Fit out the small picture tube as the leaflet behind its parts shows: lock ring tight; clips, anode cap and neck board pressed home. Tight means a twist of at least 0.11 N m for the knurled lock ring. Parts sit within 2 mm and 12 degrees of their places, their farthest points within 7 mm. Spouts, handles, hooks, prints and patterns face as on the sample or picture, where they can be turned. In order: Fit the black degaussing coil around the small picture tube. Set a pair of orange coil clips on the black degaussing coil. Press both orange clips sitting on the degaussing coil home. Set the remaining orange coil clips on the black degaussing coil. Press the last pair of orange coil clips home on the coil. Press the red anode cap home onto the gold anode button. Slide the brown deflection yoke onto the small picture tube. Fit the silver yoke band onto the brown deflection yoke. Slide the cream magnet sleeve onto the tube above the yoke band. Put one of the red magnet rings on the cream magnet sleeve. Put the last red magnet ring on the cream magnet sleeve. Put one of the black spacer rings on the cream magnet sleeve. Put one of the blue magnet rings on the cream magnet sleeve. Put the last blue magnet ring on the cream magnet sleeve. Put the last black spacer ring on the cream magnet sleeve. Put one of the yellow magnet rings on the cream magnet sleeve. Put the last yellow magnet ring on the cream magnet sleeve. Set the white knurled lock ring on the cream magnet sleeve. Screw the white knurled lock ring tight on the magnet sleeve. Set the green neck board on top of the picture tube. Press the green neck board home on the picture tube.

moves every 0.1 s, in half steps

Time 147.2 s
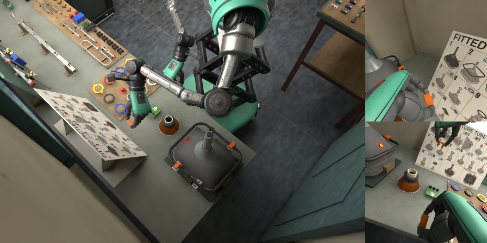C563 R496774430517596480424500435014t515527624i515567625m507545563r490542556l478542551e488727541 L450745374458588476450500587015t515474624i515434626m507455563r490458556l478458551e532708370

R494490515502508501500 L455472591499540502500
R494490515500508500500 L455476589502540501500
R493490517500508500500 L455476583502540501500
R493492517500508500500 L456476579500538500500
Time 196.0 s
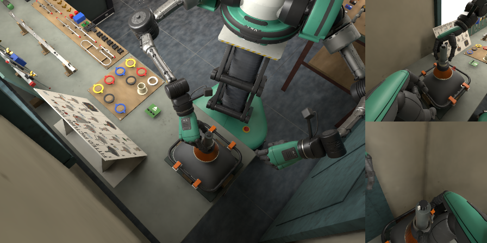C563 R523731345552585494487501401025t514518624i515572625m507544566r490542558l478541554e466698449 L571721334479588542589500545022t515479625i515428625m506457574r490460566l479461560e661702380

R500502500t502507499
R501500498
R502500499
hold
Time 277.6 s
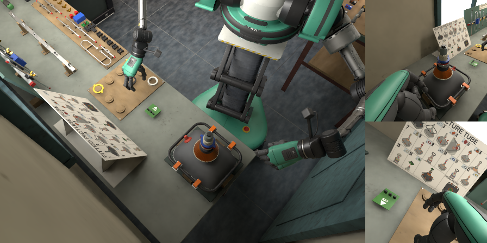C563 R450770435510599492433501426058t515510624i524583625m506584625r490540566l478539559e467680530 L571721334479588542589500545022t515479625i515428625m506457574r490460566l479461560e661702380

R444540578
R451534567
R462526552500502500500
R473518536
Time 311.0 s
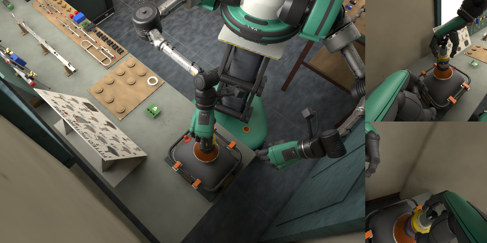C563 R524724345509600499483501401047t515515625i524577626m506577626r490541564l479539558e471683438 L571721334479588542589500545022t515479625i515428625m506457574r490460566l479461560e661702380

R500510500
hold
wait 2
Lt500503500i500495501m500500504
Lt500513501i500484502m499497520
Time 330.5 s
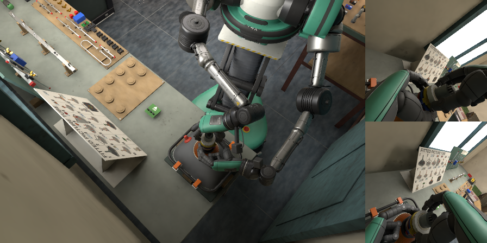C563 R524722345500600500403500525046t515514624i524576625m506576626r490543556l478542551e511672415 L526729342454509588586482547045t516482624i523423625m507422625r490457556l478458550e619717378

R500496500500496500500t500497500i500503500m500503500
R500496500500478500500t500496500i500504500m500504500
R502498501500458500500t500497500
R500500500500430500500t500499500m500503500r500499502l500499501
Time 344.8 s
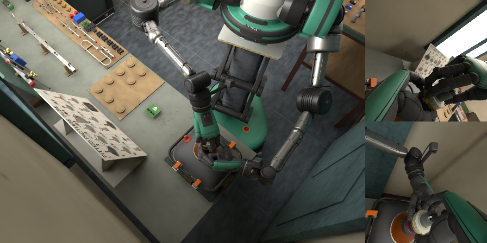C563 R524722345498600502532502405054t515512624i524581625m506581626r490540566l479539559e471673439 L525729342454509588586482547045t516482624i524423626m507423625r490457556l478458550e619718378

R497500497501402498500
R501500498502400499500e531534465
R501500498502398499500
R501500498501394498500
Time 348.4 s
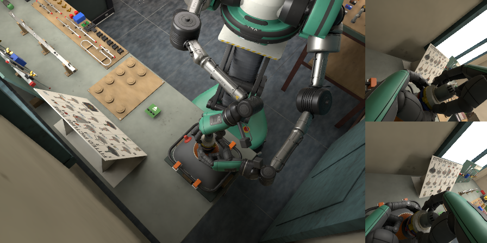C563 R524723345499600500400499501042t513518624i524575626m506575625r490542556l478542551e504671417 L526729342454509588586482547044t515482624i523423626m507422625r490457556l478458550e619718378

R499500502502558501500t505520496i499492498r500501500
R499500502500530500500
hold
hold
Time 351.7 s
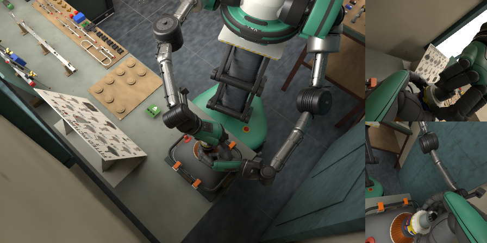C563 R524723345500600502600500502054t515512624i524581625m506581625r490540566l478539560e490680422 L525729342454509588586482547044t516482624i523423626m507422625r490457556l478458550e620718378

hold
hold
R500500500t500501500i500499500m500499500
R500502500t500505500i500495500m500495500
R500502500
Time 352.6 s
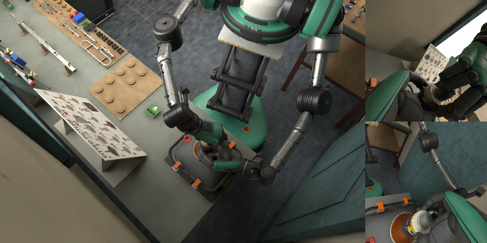C563 R524723345499600502600501499045t515515624i524575625m506575626r490540566l478539560e489681423 L525729342454509588586482547044t516482624i523423626m507422625r490457556l478458550e619718378

R498500499499570502500t500513499i499496499m500495498r500500498l501501498e429500550
R498500499499594502500t501519497i499492498m500491497r500500497
R499500502498604499500i499491498l501501497
R499498502496604499500t501518496i499489498m500489497r500500497e445466553
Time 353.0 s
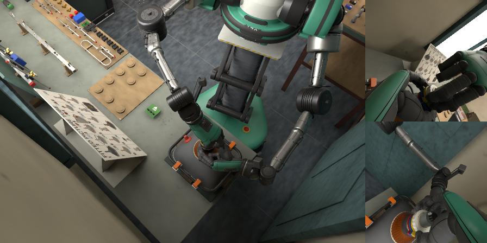C563 R524723345498600502586503448042t515518624i524575625m507575625r490540564l479540558e475679434 L525729342454509588586482547045t516482624i524423626m507422625r490457556l478458550e619718378

R500498500498600499500r500500497l500500498
R502500501498598499500r500500497l500500498
R501500502498600501500t501518497r500500497l500500498e502474501
R501500502498604501500
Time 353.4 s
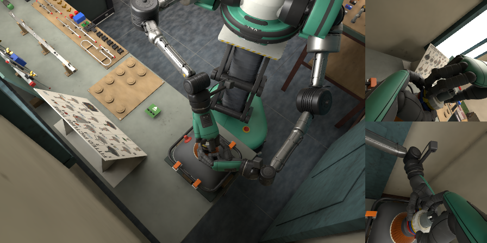C563 R524723345499600502522502403042t515518624i525574625m507575625r490540560l479540555e471672438 L525729342454509588586482547045t516482624i524423626m507422625r490457556l478458550e619718378

R500500500500608500500r500501497l500501498
R500500500499608502500
R500500500499608502500
R500500500499608502500r499501498l500501498e575492443
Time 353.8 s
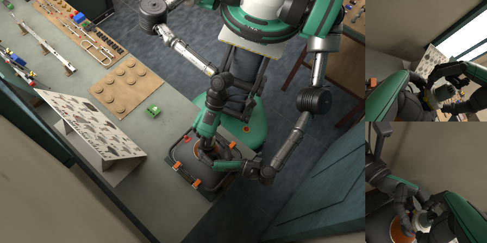C563 R524723345499600501449501414042t515518624i525574625m507575625r490541558l478541553e480669430 L525729342454509588586482547045t515482624i523423626m507422625r490457556l478458550e619718378

R500502500499610502500e585488445
R500502500499610504500
R500500500499608504500e597508451
R500502500498606501500
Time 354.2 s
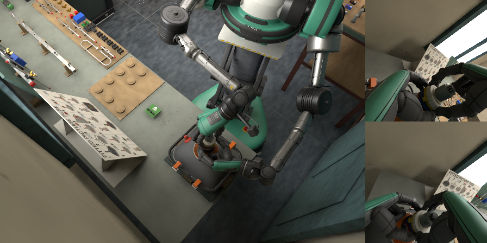C563 R524723345499600501404500474042t514517624i525573625m507575625r490542556l478542551e497669419 L526729342454509588586482547045t515482624i524423626m507422625r490457556l478458550e619718378

R498502499498592501500t503519497m499490498r500501500
R500500500499572502500
R500500500499542502500
R500500500499518502500
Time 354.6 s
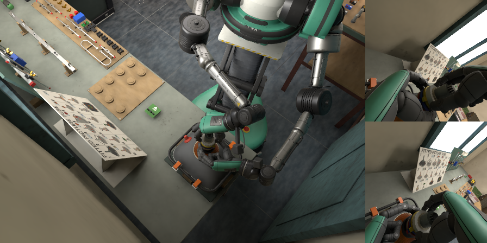C563 R524723345499600501403499525042t514517624i524573625m506575625r490542556l478542551e512673415 L526729342454509588586482547045t515482624i524423626m507422625r490457556l478458550e619718378

hold
hold
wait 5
Rt504519496
hold
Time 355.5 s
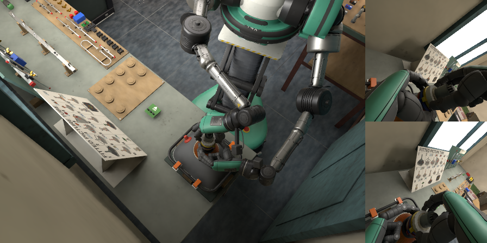C563 R524723345499600500404499527042t515517624i524573625m506574625r490543556l478542551e513673414 L525729342454509588586482547045t515482624i524423626m507422625r490457556l478458550e619718378

hold
hold
hold
Lt504482497i500509499m498512497
hold
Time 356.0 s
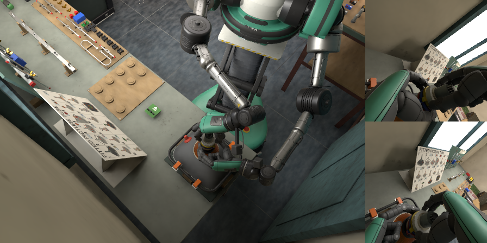C563 R524723345499600500404499527042t516517624i524574625m506574625r490543556l478542551e513673414 L525729342454509588586482547045t515482624i524423626m507422625r490457556l478458550e619718378

hold
Rt502517497i498492498m500491497
R500500500499498502500t501508499i499496499m500496499
Rt500499500i501500500m500501500
Rt500499500i501501500
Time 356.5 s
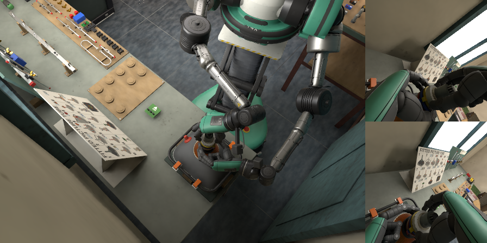C563 R524723345499600500403499526043t516516624i524574625m506575625r490543556l478542551e512673414 L525729342454509588586482547045t515482624i524423626m506422625r490457556l478458550e619718378

Rt500498500i500502500m500502500
R500500500502496501500t500498500i500502500m500502500
R502498501502480501500t500496500i500504500m500504500e482490505
R502498501500460500500i500505500m500505500r500500503l501498502
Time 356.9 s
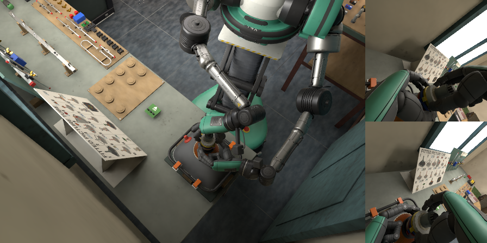C563 R524723345498600501402498521049t516514624i525577625m506578626r490543556l478542551e511672415 L525729342454509588586482547045t516482624i525423626m506422625r490457556l478458550e619718378

R499498502500432500500r500499504l501497503
R499500502501410498500t498497500i499502500r500498507l500498505e412476531
R501500502502398499500r500499504
R503502503502396501500t496496500r500500503l501500503
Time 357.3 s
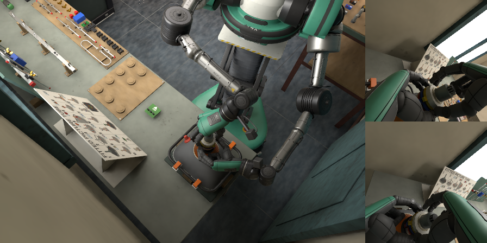C563 R524723344499600501407499464054t516512624i524581625m506582626r490541562l478539556e495668421 L525729342454509588586482547045t515482624i525423626m506423625r490457556l478458550e619718378

R503500503500396500500r500500502l501500502e415488550
R502498501500396500500t500501500r500500502
R499498502500396500500r500500502l500500502
R500498500501396498500r500500502e434512554
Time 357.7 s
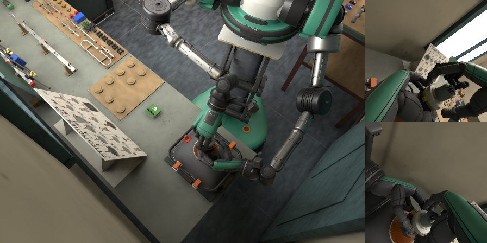C563 R524723345498600501455500411055t515511624i524581625m506582626r490541565l479539558e479668431 L525729342454509588586482547045t516482624i525423626m506423625r490457556l478458550e619718378

R500496500501396498500r500499501
R499496498499400498500r500499501
R499498498498418499500t500501500
R499498498498440499500
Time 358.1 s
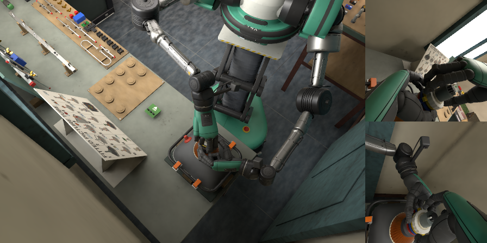C563 R524723345498600501521501402055t515512624i524581625m506582626r490540566l479539559e471672438 L525729342454509588586482547045t516482624i525423626m506423625r490457556l478458550e619718378

R501498498499466498500
hold
hold
hold
Rt500503500i500497500m500497500
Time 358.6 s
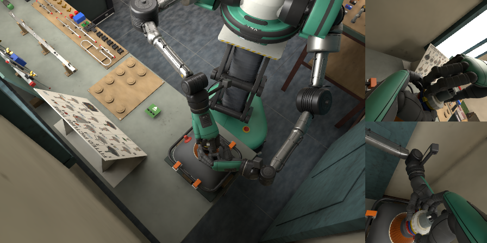C563 R524723345499600500536500407054t515512624i524581625m506582626r490540566l479539559e470674439 L525729342454509588586482547045t516482624i525423626m506423625r490457556l478458550e619718378

R499502502t500505500i500495500m500491500
R499502502500502500500t500505500i500495500m500495500
R500502500500506500500t500504500i500495500m500495500 Li498510498
R502500501500520500500t500499500i500495500m500499499e502484499
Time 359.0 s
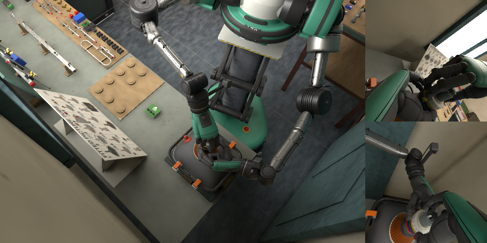C563 R524723345500600500535500406046t515515624i524576625m506576626r490540566l479539559e470674439 L525729342454509588586482547045t516482624i525423626m506423625r490457556l478458550e619718378

R502500501502540501500t501504500i500499500m500497499
R502500501502566501500t501512498i499496499m500494498r500500497l500501498
R502500501500588500500t502519497i499493499m500491498l501500497
R502500501499600502500t502519497i499492499m500491498r500500497l501501497
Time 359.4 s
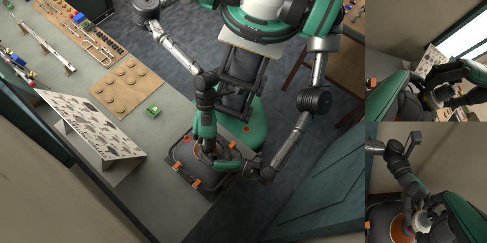C563 R524724345499600501501501400044t515516624i524575625m506575625r490540565l478539558e473669436 L525729342454509588586482547045t516482624i524423625m506423625r490457556l478458550e619718378

R502500501499602502500t502519497i499491499m500489498r500500497l501501498e556482452
R502500501500602500500r500500497l501501498
R500500500500602500500m500489497r500500497l500500498e574494446
R500500500500604500500r500500497l500500498
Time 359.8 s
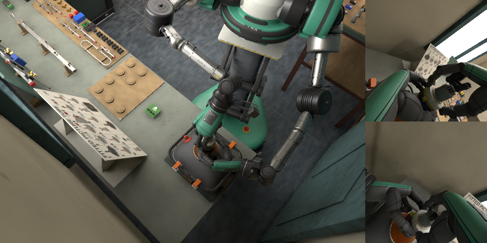C563 R524723345500600500428500430043t515517624i524575625m506575626r490540561l479540555e485667427 L525729342454509588586482547045t516482624i524423625m506423625r490457556l478458550e619718378

R502500501501604502500e589506451 Lt502482497m500511497
R502500501501602502500t502519496i499491498m500490497r500501497l500501498
R502502501502598501500l500501498
R501504502500582500500 Ll501500500
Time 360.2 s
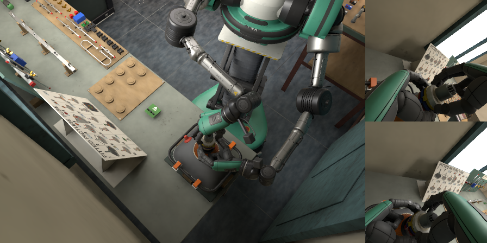C563 R524723345499600500401499486043t515516624i524574625m506576626r491540558l478541553e503670417 L526729342454509588586482547044t514482624i523423625m507422625r490457556l477458550e619718378

R501504502500562500500m500487497r499501499l500501499 Lt504483497i500509499m499512497
R503510503502534501500r499501499
R501516502502512499500i499494499r499502499 Lt506482497
Rt501502500i500501500m500499500r500499509l502497508
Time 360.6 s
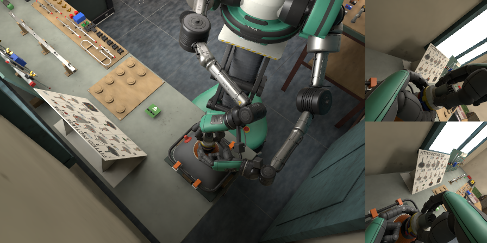C563 R524721345498600500403498523033t515523624i524569624m506572625r490542556l477542551e512672415 L526729342454509588586482547045t513482624i523423626m507422626r490457556l477458550e619718378

R501516502t501509499i499498500m500495499r500499508l502497506
Rt502516497i499494499m500492498r500500503l502499502
Rt502517496r500501497l501501497
Rt501510498i499498500m499496499r500501498l501501498
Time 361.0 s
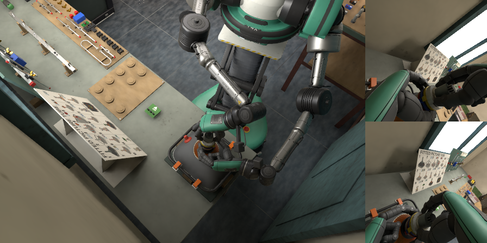C563 R524721345498600500403498523033t515523624i524569625m507572625r490541562l478540555e511672415 L526729342454509588586482547045t514482624i524423626m507422626r490457556l477458550e619718378

Rt500498500i500506500m499503500r500500502l501500502 Lt506482497
R500514500502498499500t500490501i500511501m500508501r500499505l501499504 Li499510498
Rt500488501i500512501m500508501l501499504
R500512500502498499500t500488501m500507501
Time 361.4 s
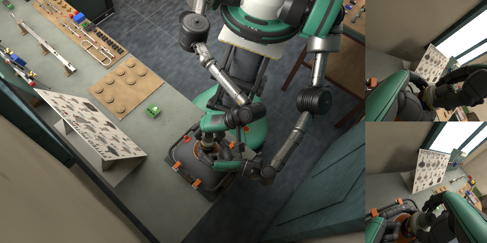C563 R524722345499600500403499523046t515517624i524578626m506579625r490540565l478539559e511672415 L526729342454509588586482547042t515480624i523423625m507423626r490457556l477458550e619718378

R500510500502494499500t500494500 Lt505485497
R501502502502478501500t500499500e479488507
R501500502500460500500
R501500502500432500500
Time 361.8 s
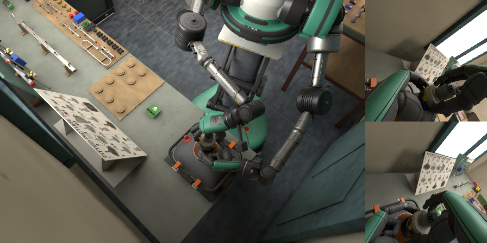C563 R524723345499600501400499509054t516512624i523581626m506581625r490540566l478539559e507670416 L525729342454509588586482547045t514482625i523423625m507423626r490457556l477458550e619718378

R501502502502410499500 Lt507482497
R501502502502400499500e412480539
R501502502502396501500
R501498502500396500500
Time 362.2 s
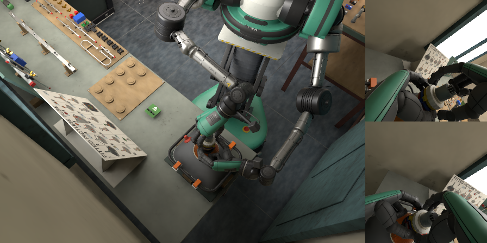C563 R524723345499600502417500445054t515512624i523581626m506581625r491540566l478539559e490667423 L525729342454509588586482547045t515483625i523423625m507423626r490457556l477458550e620718378

R501496502501396498500e419496556
R501496502501398498500
R500494500501398498500
R500496500499398498500e450520544
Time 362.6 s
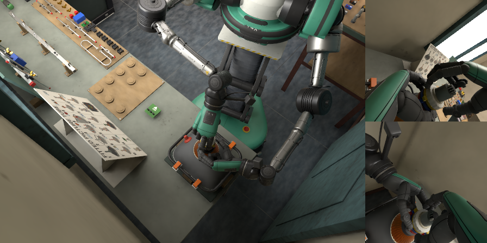C563 R524723345498600503475502403054t515512624i523581626m506581625r491540566l478539560e476668434 L525729342454509588586482547045t515483625i523423625m507423626r490457556l477458550e619718378

R498496499499398498500
R498496499499400498500
R499496498501402496500
R499496498501404496500
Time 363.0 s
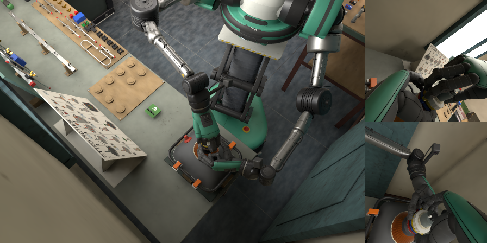C563 R524723346498600502544503410054t515512624i523581626m506581625r491540566l478539560e471674438 L525729342454509588586482547045t515483625i523423625m507423626r490457556l477458550e619718378

R501498498501402498500
R501500498499400498500
R501502498499400498500e559520446
R502502501501414498500
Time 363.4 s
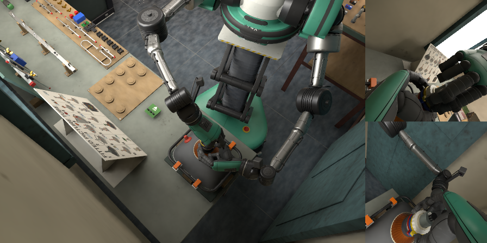C563 R524723345500600502592501460054t515512624i523582626m506581625r491540566l478539560e478681431 L525729342454509588586482547045t515483625i523423625m507423625r490457556l477458550e619718378

R503500503500432500500
R503502503500460500500
hold
hold
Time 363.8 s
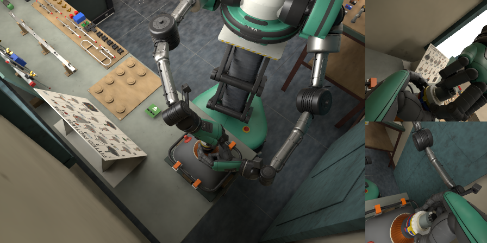C563 R525723345500600502600500491054t515512624i523582626m506581625r491540566l478539560e487681424 L525729342454509588586482547045t515483625i523423625m507423625r490457556l477458550e619718378

R500500500499500502500
R500500500
Rt500502500i500499500m500498500
R500502500t500505500i500493500m500495500
R500504500t500505500i500489500m500495500
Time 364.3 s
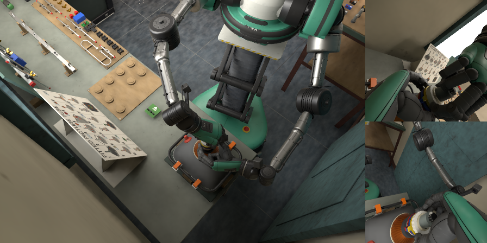C563 R524723345500600502600500491049t515514624i524579626m506578625r491540566l478539560e487681424 L525729342454509588586482547045t515483625i523423625m507423625r490457556l477458550e619718378

R500506500499502502500t500505500m500495500
R500502500m500495500
R500502500500502500500m500495500
R500502500500502500500t500505500 Lt508481496m498511497
R499502502500512500500
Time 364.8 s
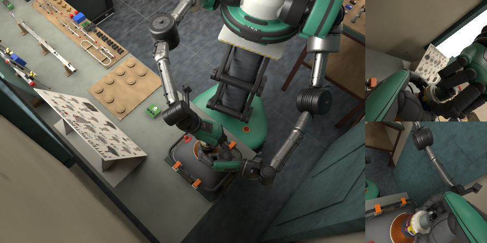C563 R525723345500600502600500490046t515514625i524574626m506575626r491540566l478539560e487681424 L525729342454509588586482547045t515483625i523423625m507423625r490457556l477458550e619718378

R498502501499524502500
R498502499499542502500
R496502499499560502500t502508499i499495499m500495498e447492541
R496502499500572500500t502503499i499498499m500497499
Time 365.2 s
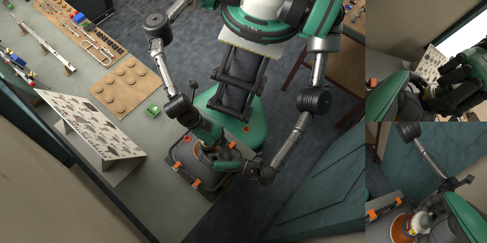C563 R525723345499600502593501464045t513514625i525573626m507575626r491540566l478539560e479681430 L526729342454509588586483547045t514482624i523422625m506422626r490457556l477458550e619718378

R496502499500574500500t502507499m500496499
R496500499499574502500t503507500i499498500
R494500498499574502500t503507500
R493500496498574501500e481462522
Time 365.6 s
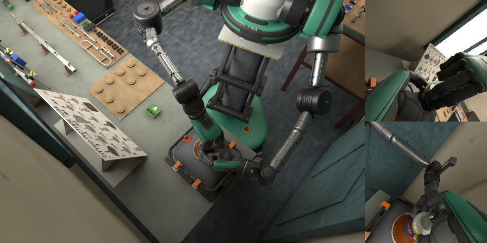C563 R525723346499600502565502424047t510513624i524573626m510577626r491540566l478539560e472677437 L526729342454509589587483546045t515481624i523421626m506421626r490457556l477458550e619718378

R491502495498576501500e489458516 Lt507484497m499514496
R485502494499578502500
R481502493499576502500t503506500m495498500
R477504491499566504500t502506500 Lt508486498i499514498m499517495
